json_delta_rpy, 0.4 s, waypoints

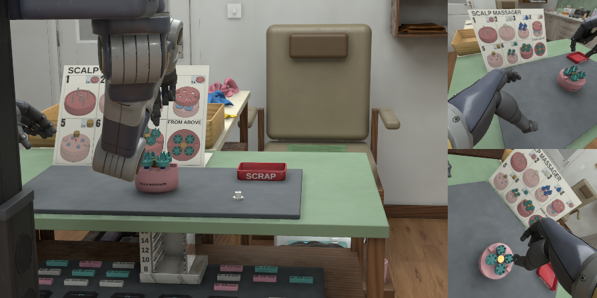R 560 -141 181, 0 0 -100, 95 33 0, 21, tips 15 22 124, 15 72 125, 6 44 75, -10 40 66, -22 39 60. L 492 118 144, -3 -62 -79, -99 12 -6, 96, tips 15 11 122, 21 -108 121, 4 -113 120, -13 -117 115, -28 -114 95. Base. Camera -1136 -505 485, 97 12 -22, 12 -99 -1

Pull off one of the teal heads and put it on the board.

{"right": {"position": {"x": -2.4, "y": -15.2, "z": -16.6}, "rotation": {"roll": 0.5, "pitch": 0.1, "yaw": 8.0}, "grip": 0.00, "thumb": {"thumb_x": 0.8, "thumb_y": 11.8, "thumb_z": -3.4}, "index": {"index_x": 1.2, "index_y": -12.3, "index_z": -3.3}, "middle": {"middle_x": 0.0, "middle_y": 0.0, "middle_z": -2.0}, "ring": {"ring_x": 0.0, "ring_y": 1.0, "ring_z": -1.5}, "little": {"little_x": 0.6, "little_y": 0.0, "little_z": -1.1}}, "left": {"position": {"x": 20.6, "y": -73.7, "z": -18.0}, "rotation": {"roll": -16.4, "pitch": -1.2, "yaw": -2.9}, "thumb": {"thumb_x": -0.2, "thumb_y": 11.2, "thumb_z": -4.0}, "index": {"index_x": 0.0, "index_y": -7.5, "index_z": -2.8}, "middle": {"middle_x": 0.0, "middle_y": -3.3, "middle_z": -1.3}, "ring": {"ring_x": -0.1, "ring_y": -0.2, "ring_z": -0.5}, "little": {"little_x": 0.0, "little_y": -0.1, "little_z": 0.2}}}
